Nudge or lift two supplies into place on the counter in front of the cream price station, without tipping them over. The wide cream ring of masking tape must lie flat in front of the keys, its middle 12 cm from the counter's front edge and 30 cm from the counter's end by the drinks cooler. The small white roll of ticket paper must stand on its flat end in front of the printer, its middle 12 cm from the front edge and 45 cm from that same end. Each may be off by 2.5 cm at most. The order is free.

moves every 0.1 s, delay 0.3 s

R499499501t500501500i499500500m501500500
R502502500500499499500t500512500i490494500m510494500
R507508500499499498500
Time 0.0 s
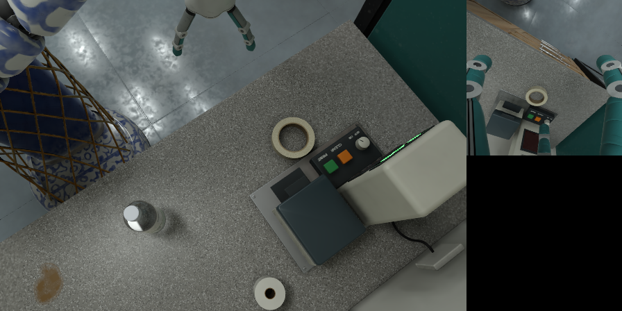C576 R485657356500600500582500558142t500418647i571541647m429541647e430595322

R514517499499497497500t500511499i491495499m509495499
R522525499498496496500t500507499i497498499m503498499
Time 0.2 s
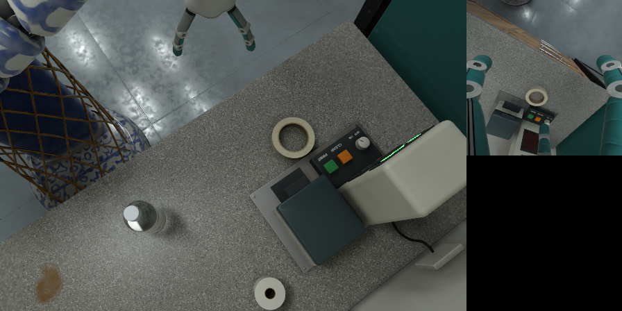C576 R485657356500600500581500558142t500421647i568540647m432540647e430595322

R531534498498495494500t500505500i496498500m503498500
R539542498497493492500t500499501i495497501m505497501
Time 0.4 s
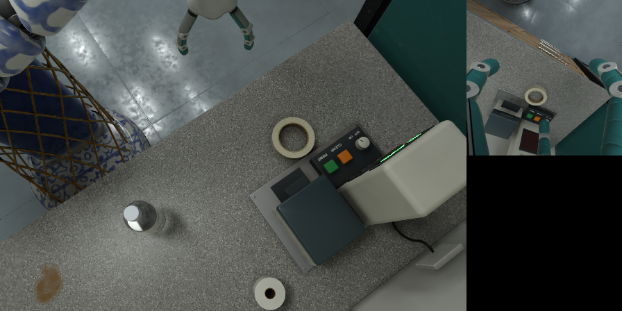C576 R487659356501600500581499559124t500430647i561535647m439535647e430595323

R544548497497492491500t500509502i478488501m522488501
R547552495496492489500t500501500i499499500m502499500
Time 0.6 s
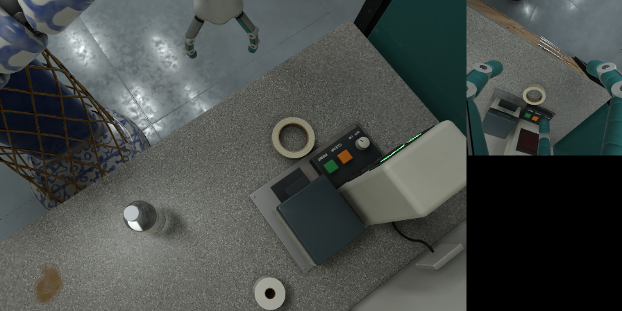C576 R492664356503600499579498561119t500434646i559534646m441534646e432596325

R548552493496491487500t500509500i489494500m511494500
R547553488495491484500t500497499i510505499m491505499
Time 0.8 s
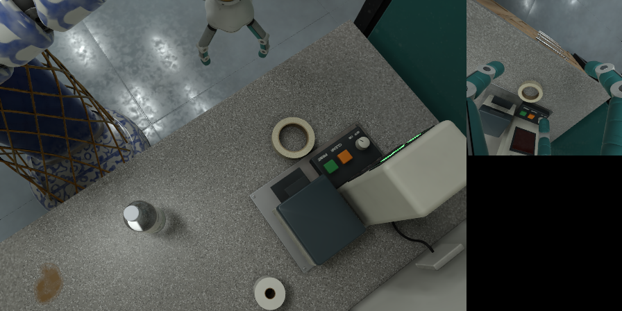C576 R498671355506600497577497564110t500434647i553531647m446531647e434599328

R546550484495491481500m493504499
R543545479494492478500i508505499e497520491
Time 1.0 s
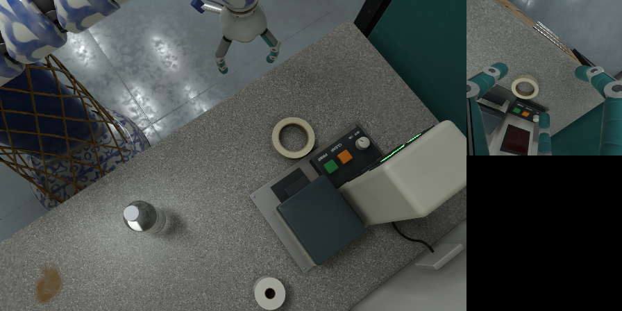C576 R506679354512599496574494567101t500438647i550529648m451529648e437605331

R540541477495492476500
R536536475495492476500e491517481
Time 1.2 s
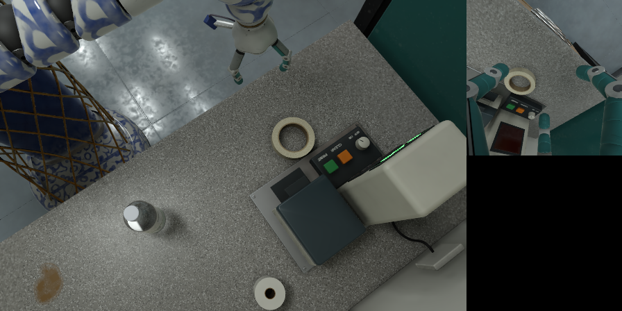C576 R513687352520598494570490571106t500437647i553530647m448530647e438612331

R532534474496492476500e489530474
R530531475496493477500e487546469
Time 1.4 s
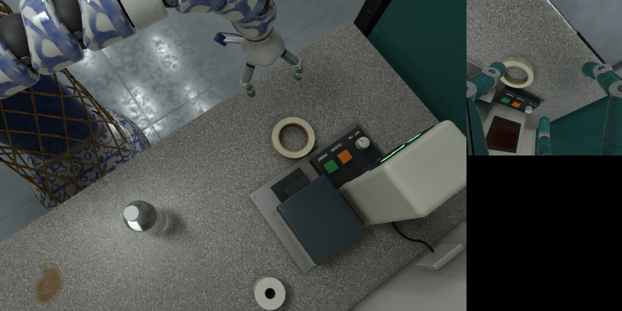C576 R520694349531595492566484574113t500436647i556532647m444532647e437615330

R526529478497493479500e487554468
R521525482498494481500
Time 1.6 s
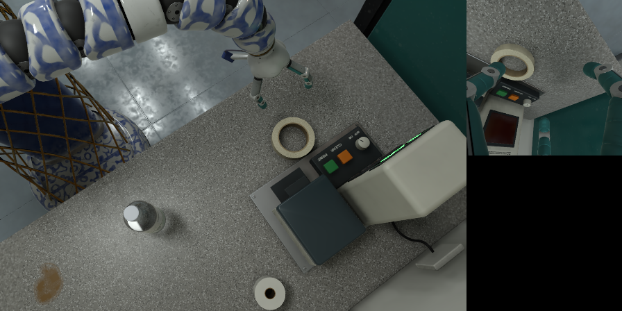C576 R526699345542590491561479577113t500436647i556533647m444533647e436618327

R517520487499495484500e490535479
R513513490500496487500e493522484
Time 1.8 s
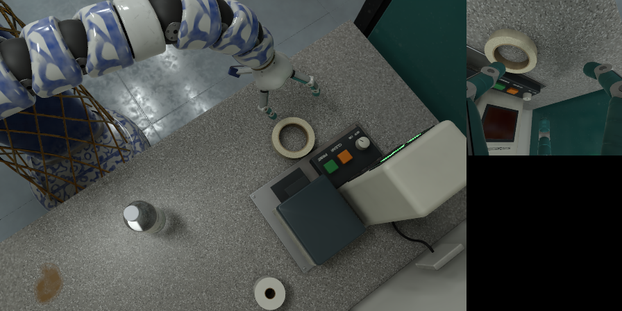C576 R531704341552585491555475579113t500435647i556533647m444533647e435626322

R509510492
hold
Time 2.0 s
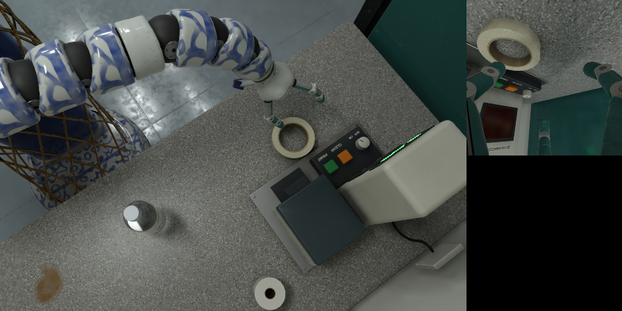C576 R534708339559580492551471581113t500435647i556533647m444533647e433632319

hold
hold
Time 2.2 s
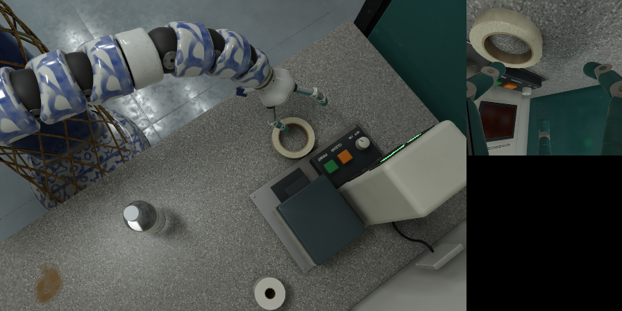C576 R536709337564577493548468582113t500435647i556533647m444533647e433635317

R498500500500500499500
hold
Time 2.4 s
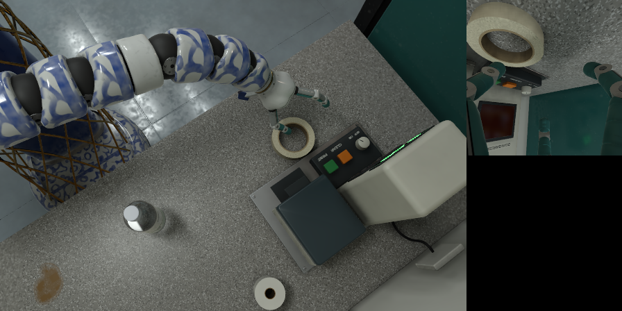C576 R537710337565576493547467582113t500435647i556533647m444533647e433636316

hold
hold
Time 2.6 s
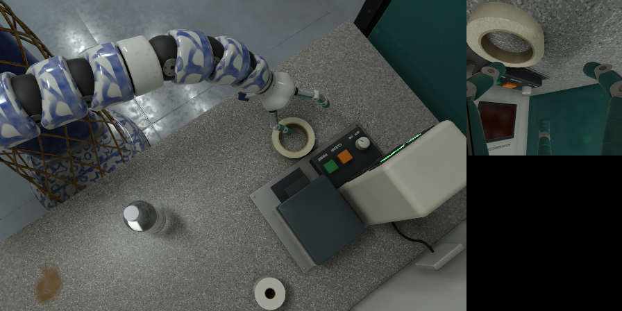C576 R537710336565576493547467582113t500435647i556533647m444533647e433636316

hold
hold
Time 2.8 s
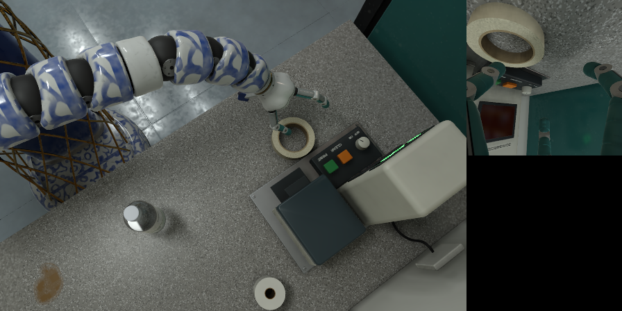C576 R537710336565575493547467582113t500435647i556533647m444533647e432636316

hold
R498498501
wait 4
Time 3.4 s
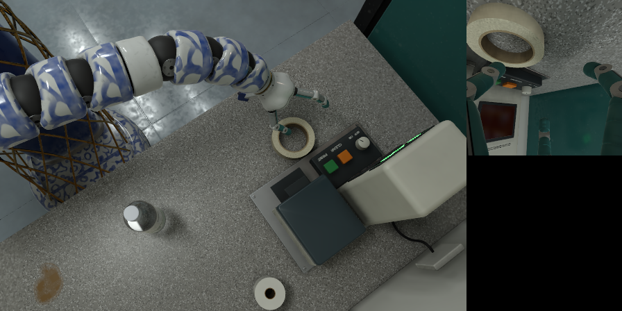C576 R537710337565575493547467582113t500435647i556533647m444533647e432636316

R502505500
R505512500
R510522500
R513528501
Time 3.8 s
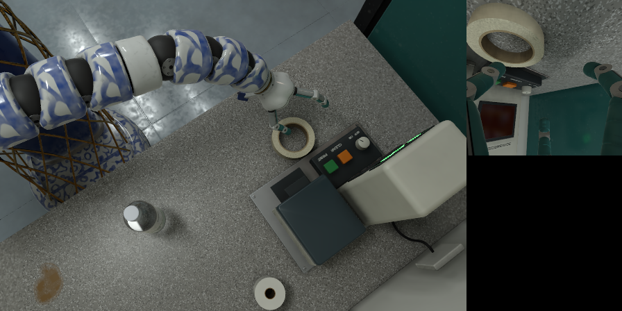C576 R537710337565575493547467582113t500435647i556533647m444533647e432636316

R513529505
R511525510
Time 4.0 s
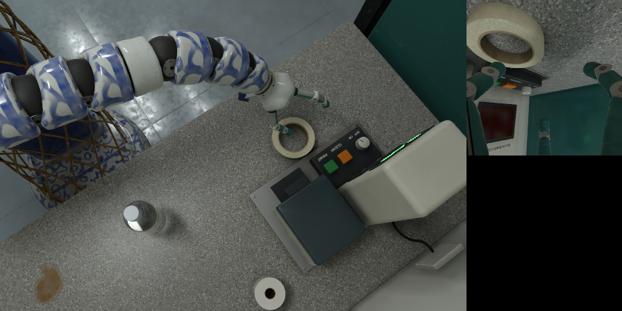C576 R538712336565576493547467582113t500435647i556533647m444533647e434639317

R506517517
R502509523499499499500
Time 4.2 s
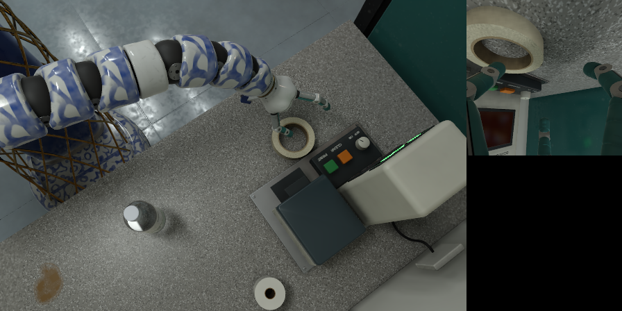C576 R540717337565576493547467582113t500435647i556533647m444533647e436644318

R499502531499496499500
R496500537500492499500
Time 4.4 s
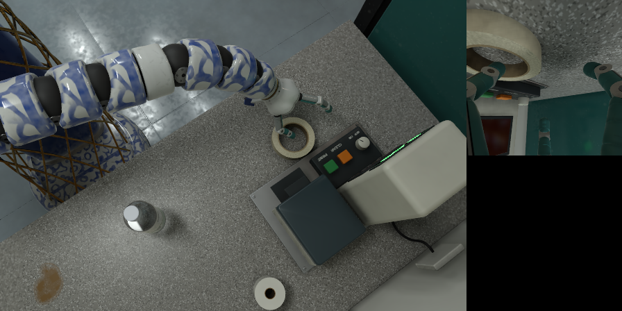C576 R542721338565576494547467582113t500435647i556533647m444533647e436648321

R494499544500487499500
R493499549500484500500
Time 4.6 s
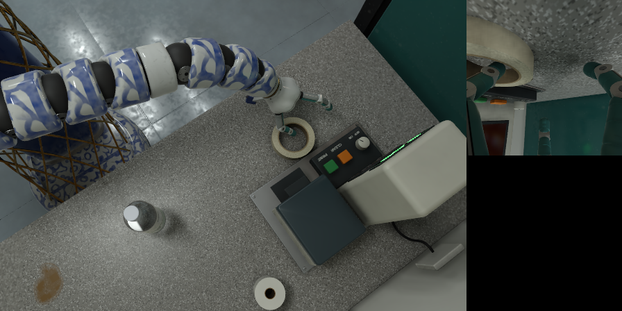C576 R542722342565576494546467582113t500435647i556533647m444533647e436650324

R493499549500484500500
R493498545500485500500
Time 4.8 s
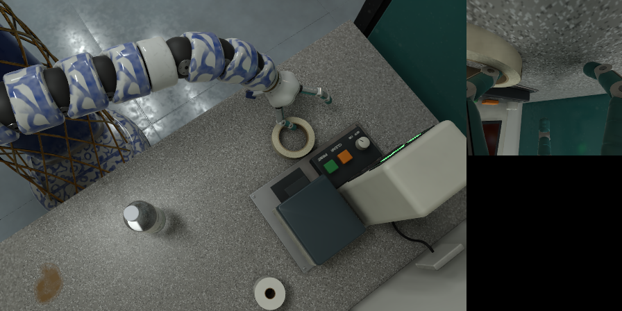C576 R542723347565576496543467584113t500435647i556533647m444533647e436649327

R494497537501487500500
R495497530501489499500
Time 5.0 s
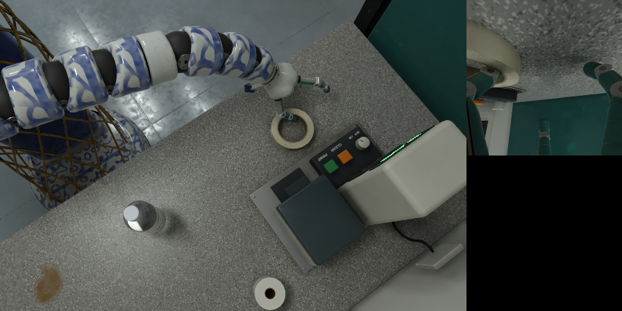C576 R541723355565576502535468588114t500435647i556533647m444533647e436647330

R496498523500492499500
R497499517500494500500
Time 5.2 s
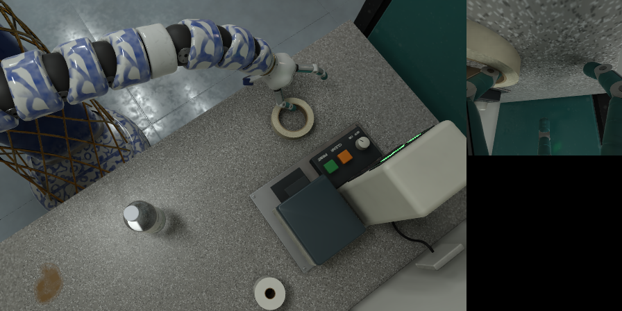C576 R540723362565576507529468590114t500435647i556533647m444533647e436647332

R497499510
hold
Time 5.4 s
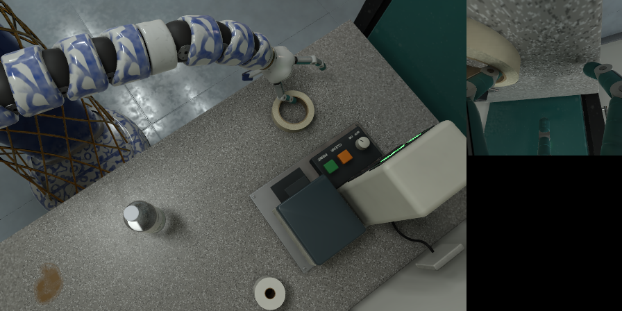C576 R539722366565576511523467592114t500435647i556533647m444533647e436647333

hold
hold
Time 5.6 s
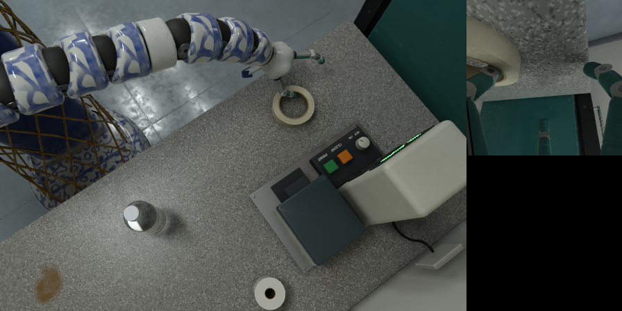C576 R539723369564576512520468592114t500435647i556533647m444533647e436648334

hold
R498491497500500499500
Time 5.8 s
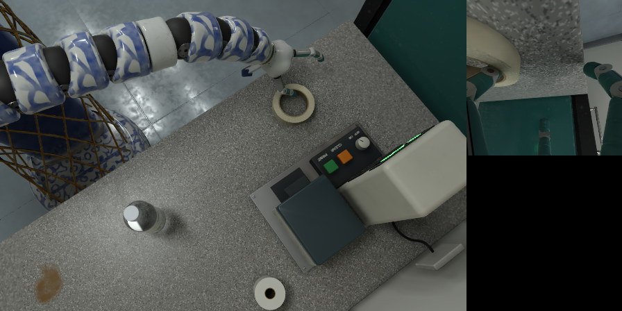C576 R539723369564576513520468593114t500435647i556533647m444533647e436648334

R496484492
R494475483500500500500
R491471473500500502500
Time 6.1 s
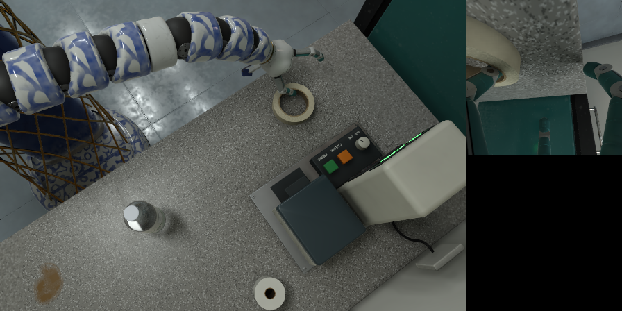C576 R539723370564576513520467592114t500435647i556533647m444533647e436647334

R491466460499500504500
R490464449499500506500
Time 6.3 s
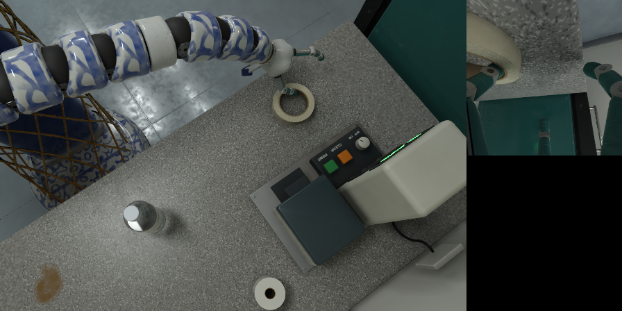C576 R539720369565575513519467592114t500435647i556533647m444533647e436642333

R489464440498500508500
R489463435498499510500
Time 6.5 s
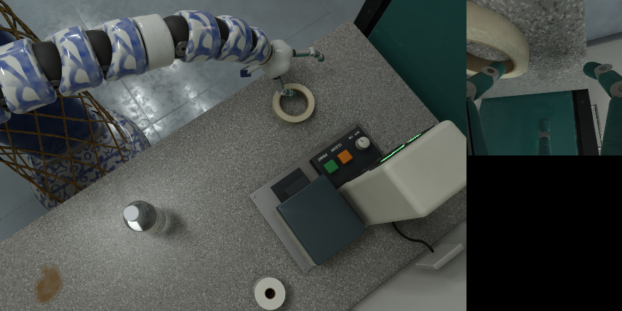C576 R537715365564575513519467592114t500435647i556533647m444533647e436634329

R489464434498499510500
R488464433499499510500t500503500i498498500m503498500e497475443
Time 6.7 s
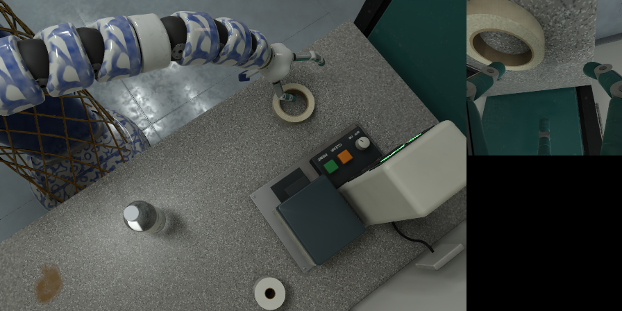C576 R536710357562577513521468593114t500435647i556533647m444533647e436627323

R488467433499499508500t500507500i495496501m506497501
R486473430499499507500t500502500i498499500m502499500
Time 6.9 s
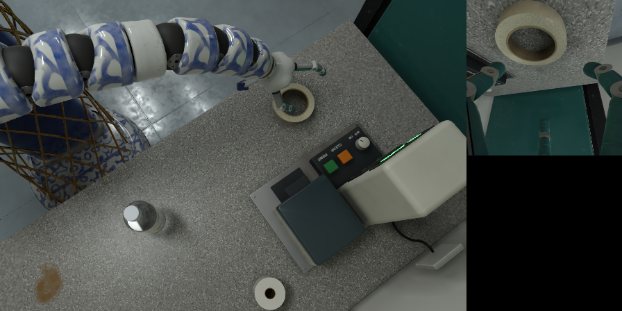C576 R535705347559580511522471593114t500435647i556533647m444533647e435623315

R485479428t500506500i493496501m506496501
R485484426t500510500i487493500m513492500
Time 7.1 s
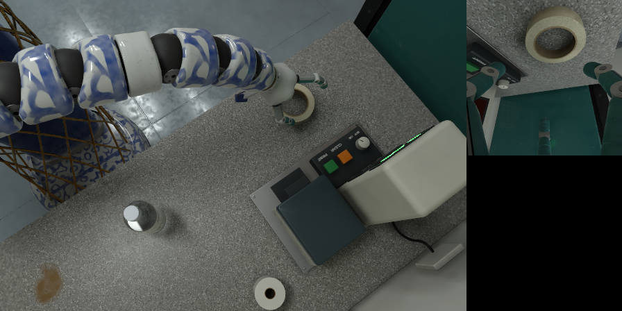C576 R533700337555583511523472593111t500437647i555532647m445532647e434619306

R485488426501500500500t500498500i501501500m499501500
R485492426501500499500i505503499m495503499
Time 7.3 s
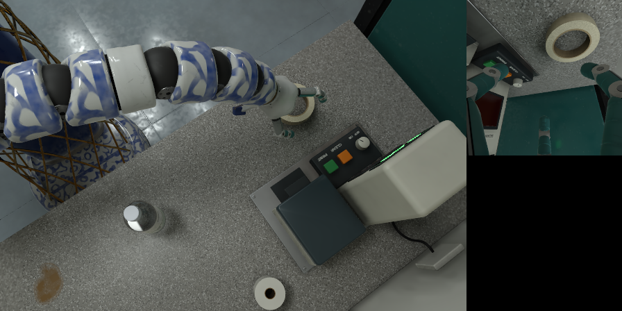C576 R531696326552585510524474594105t500440647i553530647m447531647e433616298

R483496426501500498500
R483498425501499497500
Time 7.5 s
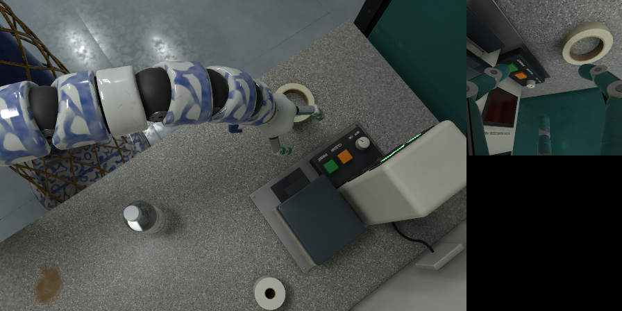C576 R529694315551585510524475594091t500446647i546527647m454526647e430616288

R484498424501499496500
R484498425501499496500
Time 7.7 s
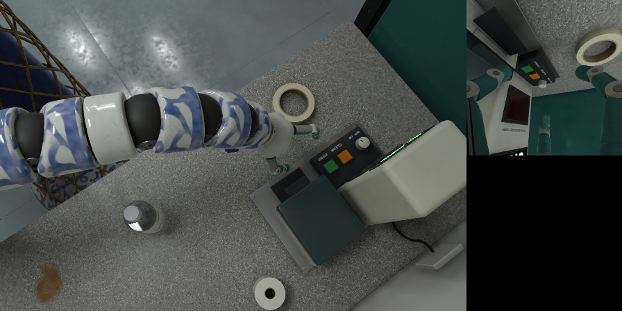C576 R527693303552585510524474594103t500439647i551530647m449530647e427617279

R484499424502500496500
R483500425502500497500
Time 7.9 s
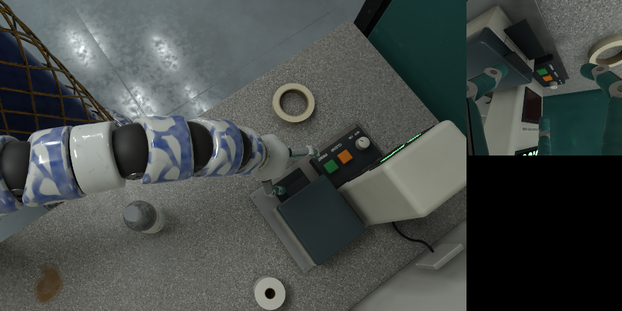C576 R525693292553584511523473594107t500438647i553531647m447531647e422619269

R484499424502500496500
R484498424501500496500
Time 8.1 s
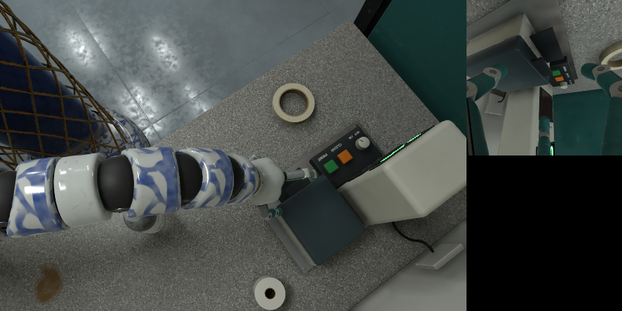C576 R523692280555583511522473594108t500438647i553531646m446531646e418622260

R484501425501499495500
R484507427501499495500
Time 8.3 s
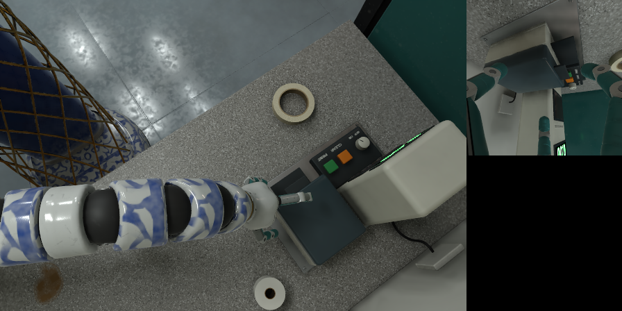C576 R520692269556582512522471593108t500438647i553531646m446531646e414625251

R485513432501500495500
R487520440501500495500
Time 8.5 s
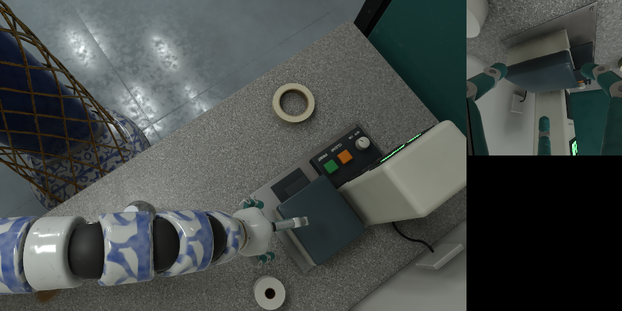C576 R518692257558581512522470593108t500438647i553531646m446531646e410627243

R489525451501500495500
R491527460501500495500
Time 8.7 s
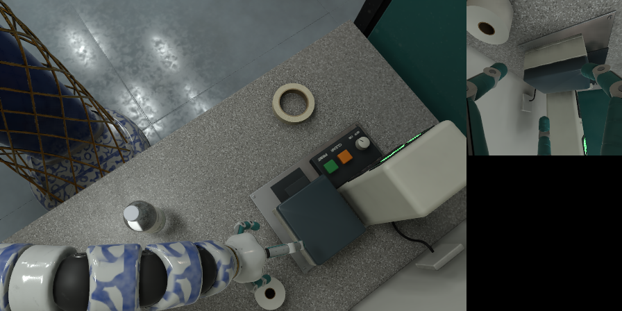C576 R516693245560579513520469593108t500438647i553531646m446531646e407631235

R493526471501500495500
R495522480
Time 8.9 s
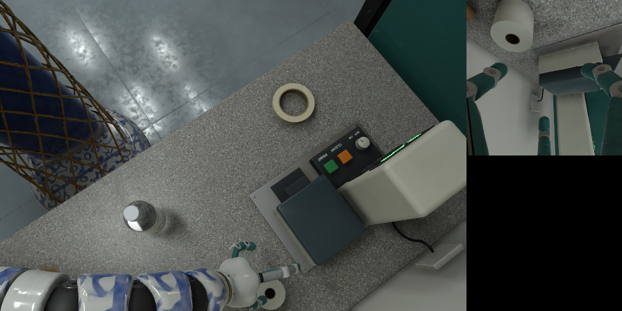C576 R514696236562577514520468593108t500438647i553531646m446531646e404636230

R497515488
hold
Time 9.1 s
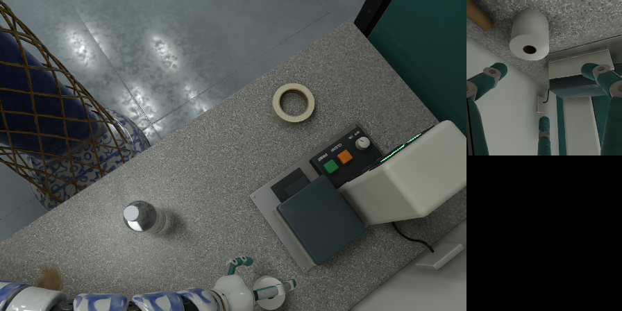C576 R513700230564576514519467593108t500438647i553531646m446531646e402641226

hold
hold
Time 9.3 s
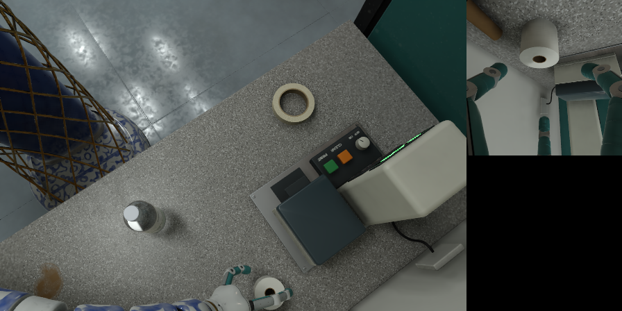C576 R512704227565574515518466592108t500438647i553531646m446531646e400644225

R499500501
hold
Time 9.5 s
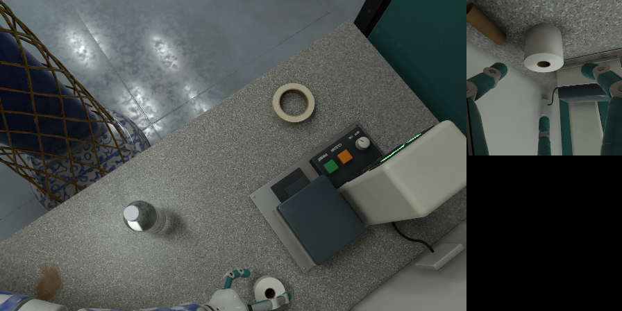C576 R512705226566574515518466592108t500438647i553531646m446531646e400645225

Rt500505500i497498500m503498500
R502503502t500506500i495497500m505497500
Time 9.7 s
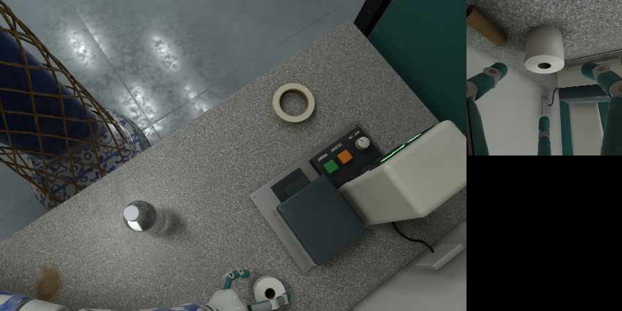C576 R512705225566574515518466592108t500438647i553531646m446531646e400645225

R506507503
R511514504499500500500
R515519505
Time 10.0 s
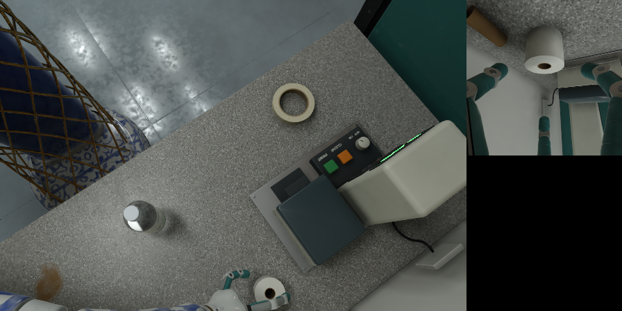C576 R512706225566574514518466592102t500441647i551530646m448530646e400645225

R517522504
R518522506t500497500i497498500m503498500
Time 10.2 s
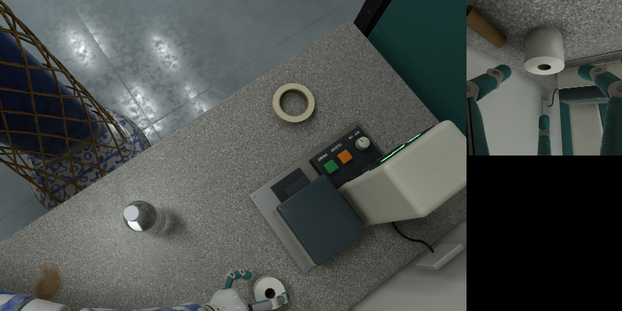C576 R513707226565574515518466592097t500443647i549528646m451528646e402646225

R516520504t500501500i492496500m508496500
R514516505i499500500m501500500
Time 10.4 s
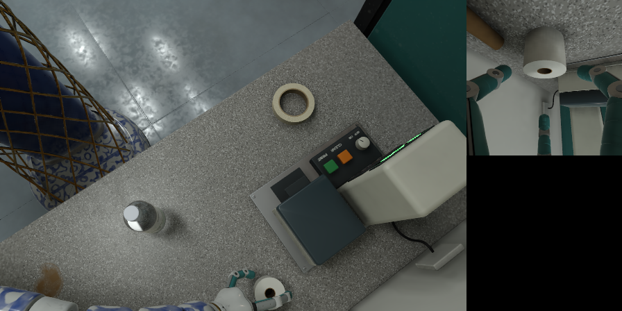C576 R516711227565574515518466593097t500444647i549528646m451528646e404648226

R511512503i502501500m498501500
R508509503
